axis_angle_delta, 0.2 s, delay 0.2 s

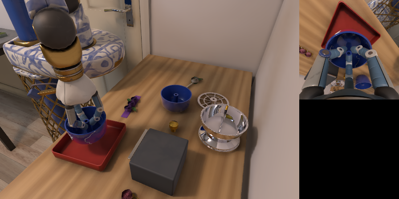R 319 -271 892, 0 1 -100, -18 98 1, 9, tips 0 -14 146, 11 6 146, -10 5 146. Base. Camera 643 -525 1256, -35 70 -62, 90 43 -3

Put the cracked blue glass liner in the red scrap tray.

position: 0.0 0.1 -3.4; gripper: 0.0; thumb: 0.0 1.7 -0.9; index: -1.9 -1.4 -1.4; middle: 2.0 -1.2 -1.4
base: 0.0 0.0 0.0
